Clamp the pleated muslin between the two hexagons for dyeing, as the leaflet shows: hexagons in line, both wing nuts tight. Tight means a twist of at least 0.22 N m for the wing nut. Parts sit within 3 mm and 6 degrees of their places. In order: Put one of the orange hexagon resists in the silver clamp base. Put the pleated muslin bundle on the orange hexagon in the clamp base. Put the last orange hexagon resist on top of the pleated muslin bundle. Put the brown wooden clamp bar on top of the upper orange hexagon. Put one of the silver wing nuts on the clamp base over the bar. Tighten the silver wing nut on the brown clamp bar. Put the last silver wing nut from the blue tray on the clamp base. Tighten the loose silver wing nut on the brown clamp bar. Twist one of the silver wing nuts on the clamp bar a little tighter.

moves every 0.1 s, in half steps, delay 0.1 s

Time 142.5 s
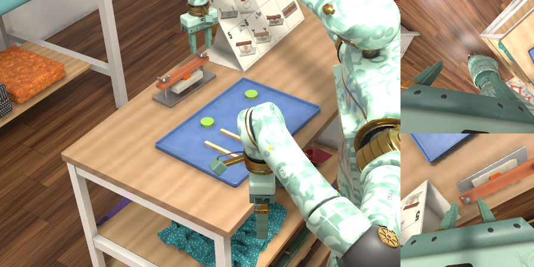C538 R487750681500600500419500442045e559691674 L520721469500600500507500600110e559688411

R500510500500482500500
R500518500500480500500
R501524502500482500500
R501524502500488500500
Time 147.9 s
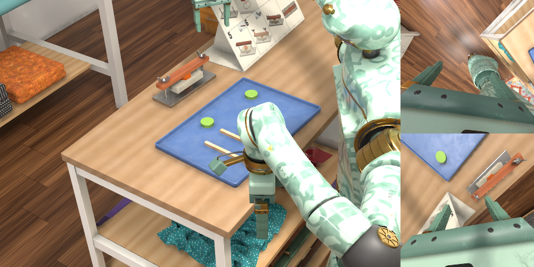C538 R497727674500600500405500470079e569685677 L520721469500600500507500600110e559688411

hold
hold
hold
hold
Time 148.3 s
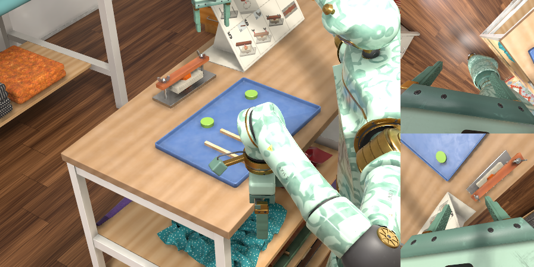C538 R498728674500600500405500470079e569685677 L520721469500600500507500600110e559688411

hold
hold
hold
hold
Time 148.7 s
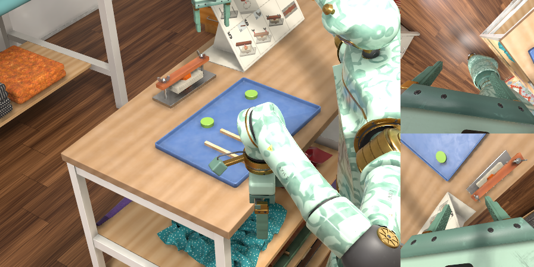C538 R498728674500600500405500470079e569685677 L520721469500600500507500600110e559688411

done
